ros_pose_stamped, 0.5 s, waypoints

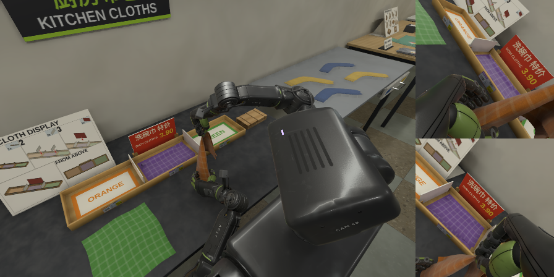R 494 -90 258, -1 1 -100, 98 19 0, 0, tips 15 34 123, 21 44 123, 5 45 124, -12 47 121, -28 49 110. L 443 -62 83, 78 -55 -31, -51 -84 21, 43, tips 15 -17 124, 21 -75 125, 4 -76 125, -12 -77 122, -27 -78 109. Base. Camera -4 252 764, 59 -45 -66, -62 -79 -2
right_pose: {position: {x: 0.4939, y: -0.0903, z: 0.2580}, orientation: {x: -0.637, y: -0.771, z: -0.003, w: 0.006}}
right_gripper: {position: 0.0000}
right_thumb: {thumb_x: 0.0149, thumb_y: 0.0342, thumb_z: 0.1227}
right_index: {index_x: 0.0206, index_y: 0.0442, index_z: 0.1235}
right_middle: {middle_x: 0.0047, middle_y: 0.0449, middle_z: 0.1242}
right_ring: {ring_x: -0.0122, ring_y: 0.0471, ring_z: 0.1215}
right_little: {little_x: -0.0276, little_y: 0.0493, little_z: 0.1095}
left_pose: {position: {x: 0.4431, y: -0.0624, z: 0.0827}, orientation: {x: 0.794, y: -0.160, z: 0.537, w: 0.238}}
left_gripper: {position: 0.0434}
left_thumb: {thumb_x: 0.0148, thumb_y: -0.0173, thumb_z: 0.1243}
left_index: {index_x: 0.0214, index_y: -0.0752, index_z: 0.1249}
left_middle: {middle_x: 0.0039, middle_y: -0.0762, middle_z: 0.1251}
left_ring: {ring_x: -0.0124, ring_y: -0.0768, ring_z: 0.1216}
left_little: {little_x: -0.0271, little_y: -0.0775, little_z: 0.1091}
base: {forward: 0.0000, left: 0.0000, turn_left: 0.000}

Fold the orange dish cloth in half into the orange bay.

right_pose: {position: {x: 0.4939, y: -0.0903, z: 0.2581}, orientation: {x: -0.637, y: -0.771, z: -0.002, w: 0.006}}
right_thumb: {thumb_x: 0.0159, thumb_y: 0.0384, thumb_z: 0.1215}
right_index: {index_x: 0.0199, index_y: 0.0403, index_z: 0.1215}
right_middle: {middle_x: 0.0047, middle_y: 0.0438, middle_z: 0.1235}
right_ring: {ring_x: -0.0122, ring_y: 0.0477, ring_z: 0.1214}
right_little: {little_x: -0.0275, little_y: 0.0493, little_z: 0.1095}
left_pose: {position: {x: 0.4433, y: -0.0625, z: 0.0826}, orientation: {x: 0.794, y: -0.160, z: 0.537, w: 0.237}}
left_gripper: {position: 0.0283}
left_thumb: {thumb_x: 0.0149, thumb_y: -0.0249, thumb_z: 0.1243}
left_index: {index_x: 0.0214, index_y: -0.0681, index_z: 0.1249}
left_middle: {middle_x: 0.0039, middle_y: -0.0664, middle_z: 0.1251}
left_ring: {ring_x: -0.0124, ring_y: -0.0670, ring_z: 0.1216}
left_little: {little_x: -0.0271, little_y: -0.0676, little_z: 0.1091}
base: {forward: 0.0002, left: 0.0000, turn_left: 0.000}
